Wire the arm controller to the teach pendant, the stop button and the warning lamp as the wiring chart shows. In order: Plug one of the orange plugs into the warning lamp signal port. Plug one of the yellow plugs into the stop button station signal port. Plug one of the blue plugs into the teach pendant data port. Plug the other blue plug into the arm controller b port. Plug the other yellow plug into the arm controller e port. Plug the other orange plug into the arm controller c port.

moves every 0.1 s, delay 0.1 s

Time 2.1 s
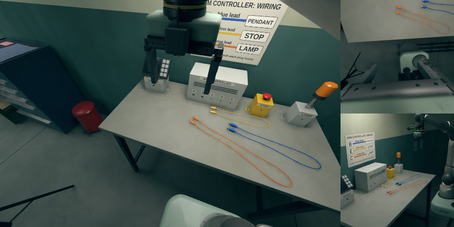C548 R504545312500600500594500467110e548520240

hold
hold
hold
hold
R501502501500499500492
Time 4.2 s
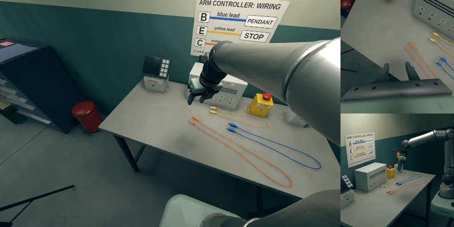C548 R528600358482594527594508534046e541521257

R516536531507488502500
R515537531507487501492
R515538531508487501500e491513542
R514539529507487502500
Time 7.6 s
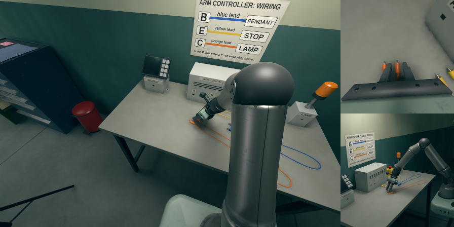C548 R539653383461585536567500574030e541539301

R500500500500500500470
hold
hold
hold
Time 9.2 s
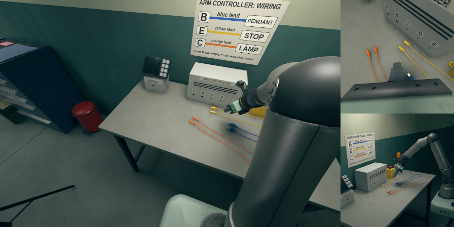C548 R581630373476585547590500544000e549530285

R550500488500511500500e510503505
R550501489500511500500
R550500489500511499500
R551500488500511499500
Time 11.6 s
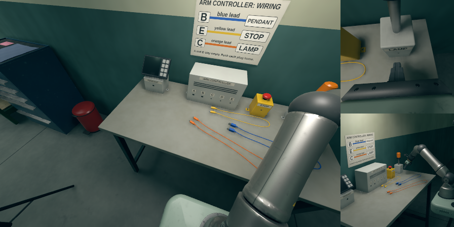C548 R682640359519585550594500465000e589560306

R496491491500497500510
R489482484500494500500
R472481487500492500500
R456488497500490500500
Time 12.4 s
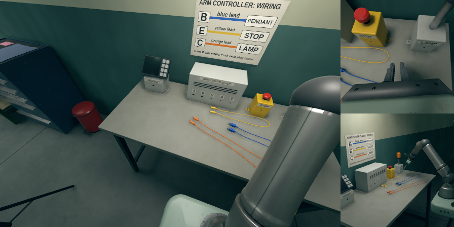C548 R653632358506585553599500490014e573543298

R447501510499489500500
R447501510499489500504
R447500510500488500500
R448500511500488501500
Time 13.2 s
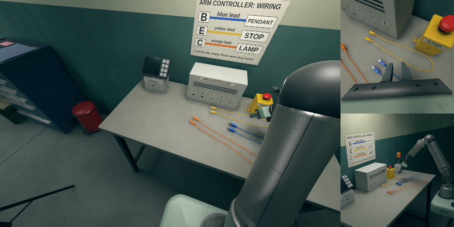C548 R606633368487585551597500525022e556533289

R448500510499488500500
R447500510500488500504
R447500510500489500500
R448501511500489500500e485498499
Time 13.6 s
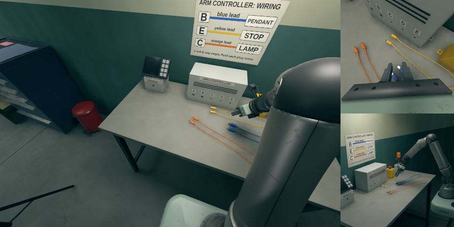C548 R583633372479585548591500541026e550530286

R448500511500488501500e485499500
R448500510500488501504e487500500
R449500510500489500500
R448502510500489500500
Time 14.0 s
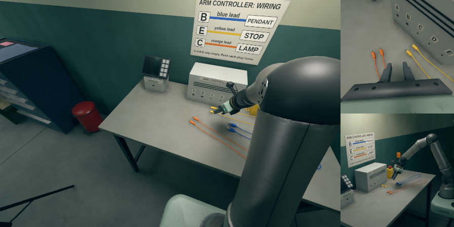C548 R560633377470585543582500557030e543530286

R451509510500489500500
R457518509500489500500
R473526505500490500500
R490530502500492501500
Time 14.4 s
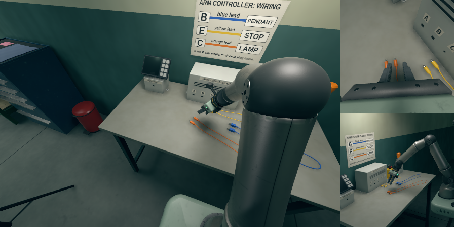C548 R542640381464585538572500569030e540533292

R499522500500495501500
R501511500e499505508
R500504499
R500502500
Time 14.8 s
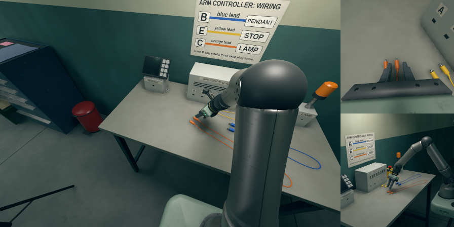C548 R541646381462585536569500573030e541536297

hold
hold
R498507501500499500500
R496514503
R496519503
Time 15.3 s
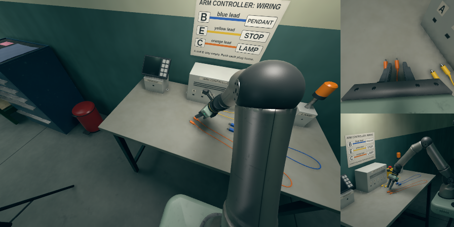C548 R541649381461585535568500573030e541538299

R498520501
R500515500
R500508500
R500503500
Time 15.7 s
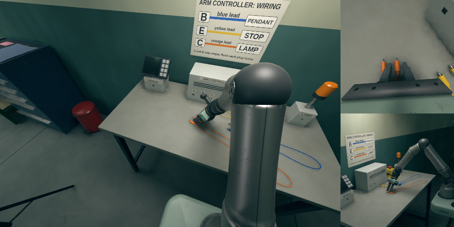C548 R540656382461585535568500573030e542540303

hold
hold
R500500500500500500470
hold
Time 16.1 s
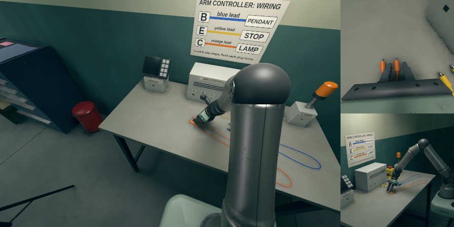C548 R540656382461585536568500573024e542540303

hold
hold
R501498500
R506488499500501500500
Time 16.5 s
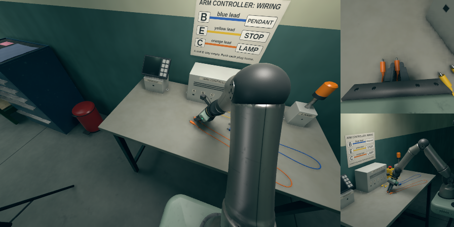C548 R540656382461585536568500573013e542540303

R513477497500504500500
R521467494500507500500
R527462494500509500500
R534465492500510500500
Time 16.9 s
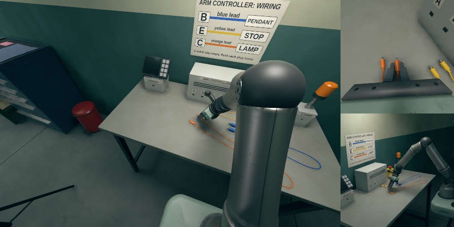C548 R547645380464585539574500568013e543534293

R539472491500511500500e504489480
R544481490500511500500e505493487
R548489489500510500500
R551495489500511500500
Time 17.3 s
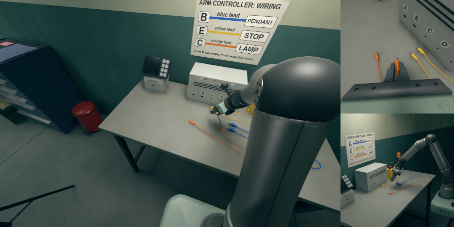C548 R565634376471585544584500555013e546530287

R550498489500511500500
R549500489500511499500
R550501488500511499500
R551500488500511500500
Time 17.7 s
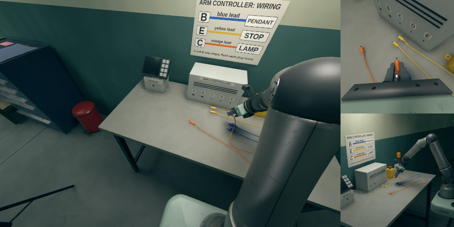C548 R587633371479585548592500540013e552531287

R550500489500511500500e512505507
R550500488500511500500e512506509
R550500488500511499500
R551500488500511499500
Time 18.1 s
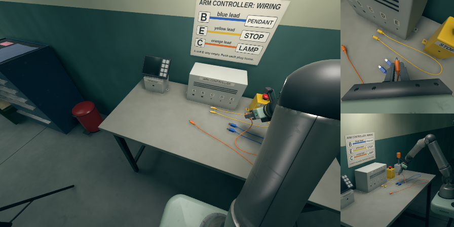C548 R610633365488585551597500524013e558533290

R550500489500511500500
R550500489500511500500
R551500488500511500500e518512510
R551500488501511500500e519513510
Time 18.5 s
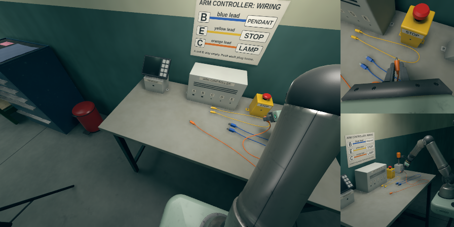C548 R632633360496585552600500507013e566538294

R550500489501511499500e521513509
R551500488500511499500e522513508
R550500488500511500500e523515508
R551501489500511500500e524518508
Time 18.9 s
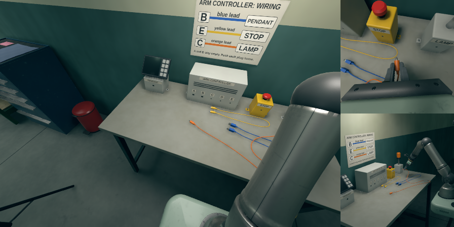C548 R655633354505585552600500491013e576544297

R551502491500511499500
R549508498500511500500
R544514506501511500500
R530519515501509499500
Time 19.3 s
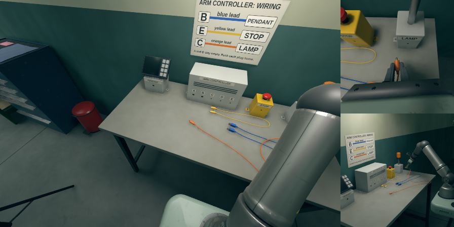C548 R677636352513585551597500474013e588555301

R515519519500508499500
R505514516500505499500
R502507509500502499500
R501502503500501500500
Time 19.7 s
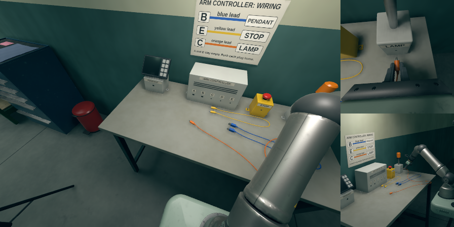C548 R683643358519585549594499465013e591561305

hold
hold
hold
R501501505
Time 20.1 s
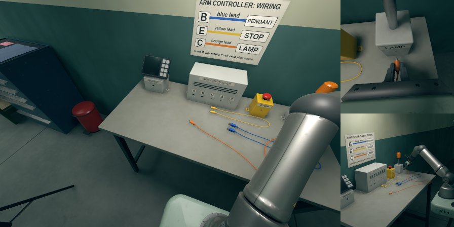C548 R683643358519585549593500465013e591561306

R503502509
R503502508
R503501506
R503500506
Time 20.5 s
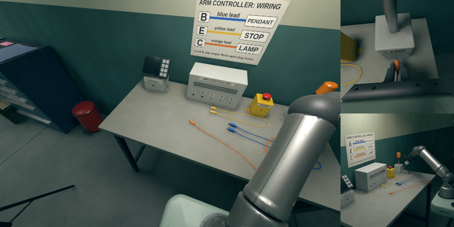C548 R685643362519585549594500465013e592564307

R503500507
R502500508e502507505
R504500511e502509506
R505500511e502508504
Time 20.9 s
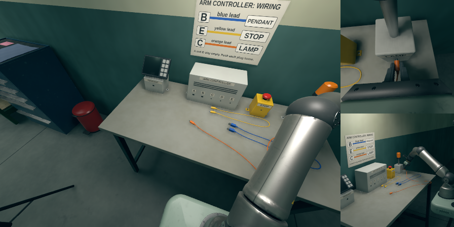C548 R686643364518586548594500465013e593566309

R504500511
R502500504
R500500500
R500500499
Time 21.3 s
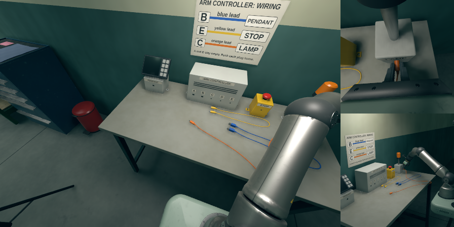C548 R686643365519585549594500465013e593567309

hold
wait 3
R501500498
hold
hold
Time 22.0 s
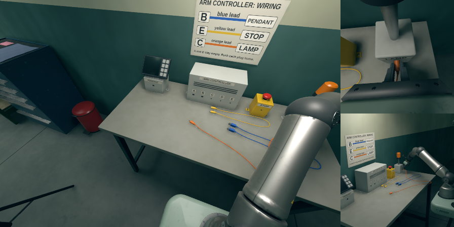C548 R686643365519585550594500465013e593566308

R501500498500500500517
hold
hold
hold
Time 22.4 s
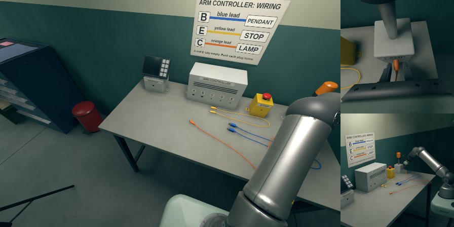C548 R686643364519585550594500465030e593566308

R498493497
R495482490500499500500
R484477485500494500500
R468479483500488500500
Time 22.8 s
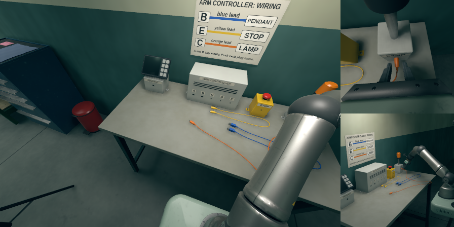C548 R683637361517585550595500468030e590560305

R455485485500484500500e476468486
R448491488500483500500
R446496495499483501500
R445498502499482501500
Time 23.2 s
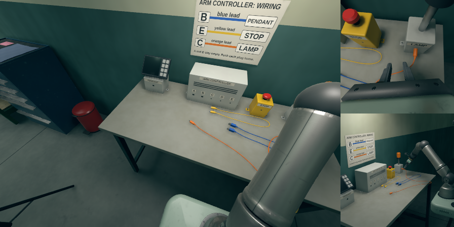C548 R661632356504585553600499493030e580547299

R446500510499482501500
R447500516500482500500e481490498
R449501521500482500500e482494502
R450502523499483500500e485496503
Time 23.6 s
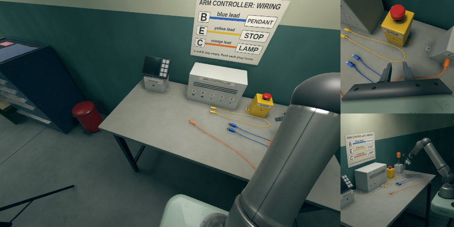C548 R638633363490585552598499520030e571542297

R451501523500483501500e486497503
R451500523500483501500
R451502523500483500500
R451502524500483500500
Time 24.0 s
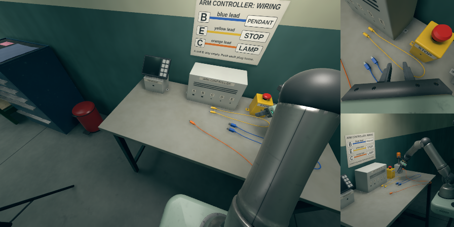C548 R616633373477585548590500545030e565541298

R452501524500483500500
R452501524500483500500e487504510
R451502523500483500500e486506512
R452502523500483500500e488507512
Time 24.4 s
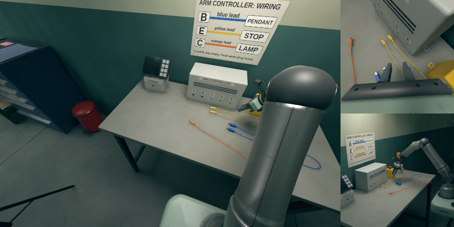C548 R594634384466585540575499566030e559542302

R453505522500483501500e490509513
R454512522500483501500e491513516
R462519518500485500500
R475525512500487500500
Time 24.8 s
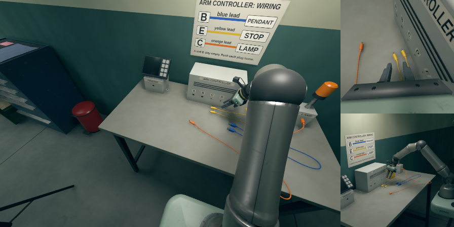C548 R575639393456585529556500583030e556547309

R488523506500491500500
R495516503500495500500
R498507501501498500500
hold
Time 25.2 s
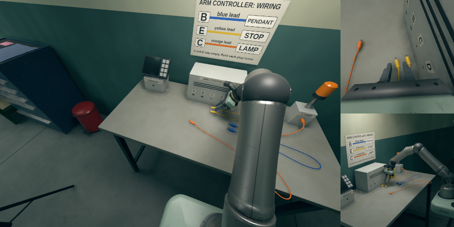C548 R571646395454585525547500588030e556552314

hold
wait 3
R499500501
hold
hold
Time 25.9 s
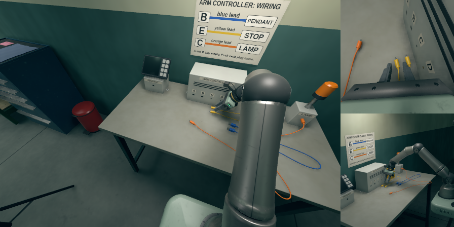C548 R571646395454585525548500588030e556552314

hold
R497507501
R494514502
R494519501
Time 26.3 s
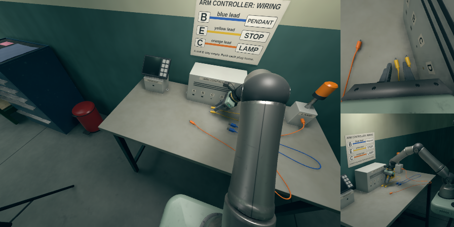C548 R570648396454585525547500588030e556553315

R497520500
R499516500
R499509500
R500503500
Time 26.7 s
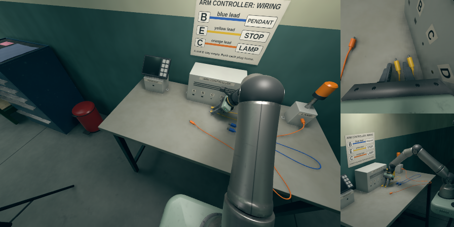C548 R569656396454585525547500588030e557556317

hold
R500500500499500500470
hold
R500501500500500500500
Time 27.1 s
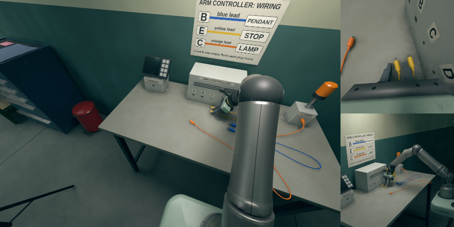C548 R569656396454585525548500588013e557556317

R500501500
R500499500
R503491498500503500500e496494496
R506479497500507500500e494487490
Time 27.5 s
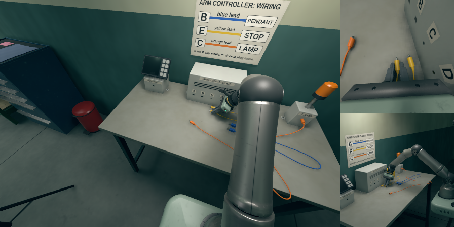C548 R569655396454585525548500588013e556555316

R509470496500512500500e494480483
R513467494500516500500e493477479
R518470491500518500500
R524476489500518500500
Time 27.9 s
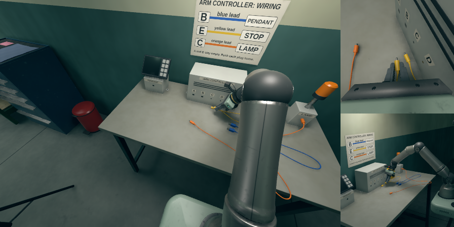C548 R574642393460585534565500576013e553545308

R529483487500518500500
R532489485500518500500
R534495484500518500500
R534498484500518500500
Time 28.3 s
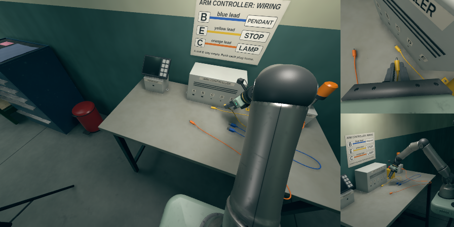C548 R587636387471585544583500555013e555540301

R534499484500518500500e501494493
R534500484500518500500
R534501484499518500500
R535500484499519500500
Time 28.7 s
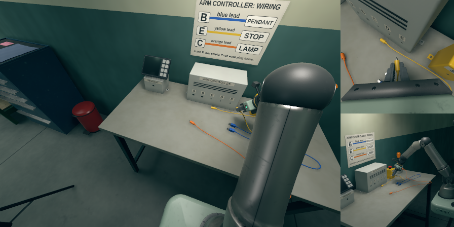C548 R602636380484585551595500530013e556538297

R534500484500519499500
R534500484500518499500
R535501486500518500500
R536503489500518500500e503505506
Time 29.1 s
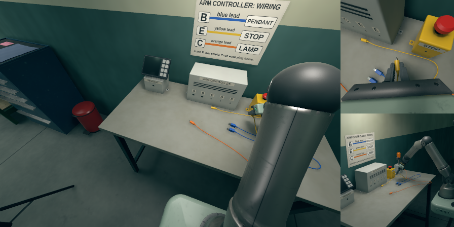C548 R617636373499585553600500502013e558537296

R533508497500518500500
R529512507500518500500
R521514513500516499500
R510513517500512499500
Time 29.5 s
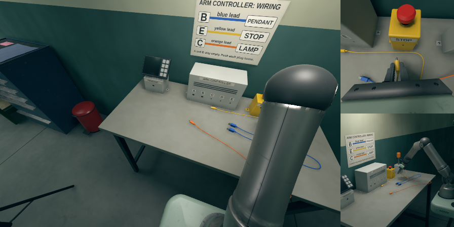C548 R631640373513585551597500474013e559542303

R504509513500508499500
R502505507500504500500
R501501502
hold
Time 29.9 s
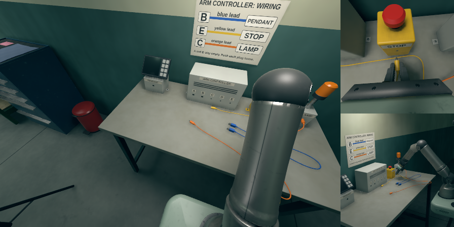C548 R633643377519585549594500465013e558545307

R500500500
hold
R500500501
R503499504499501500500
R505499507498501501500
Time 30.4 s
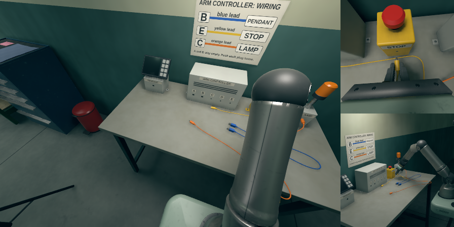C548 R634643378519585549593500464013e558546308

R504500508498500501500
R503500507
R503500506
R503500506
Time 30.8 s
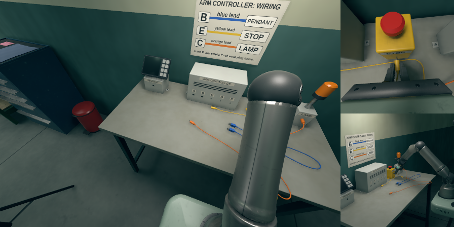C548 R636643381518586547593500464013e558549310

R503500508
R504500511
R504500511
R504500510
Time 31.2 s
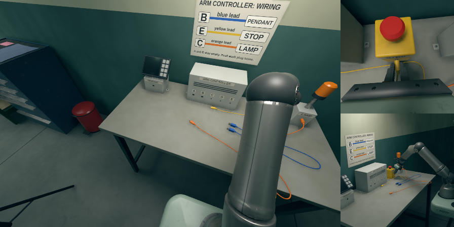C548 R637643384518587546593500464013e559551312

R501500503
R500500500
R500500499
hold
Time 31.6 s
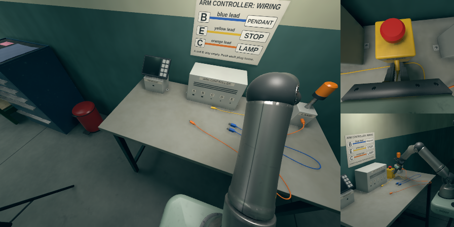C548 R637643384518586547593500464013e559550311

hold
R499500499500500500517
hold
hold
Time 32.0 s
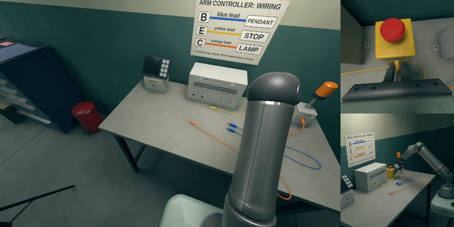C548 R636643383518586547593500464030e559550311

hold
R499494497
R497484492500499500500e493492493
R494479487500494500500
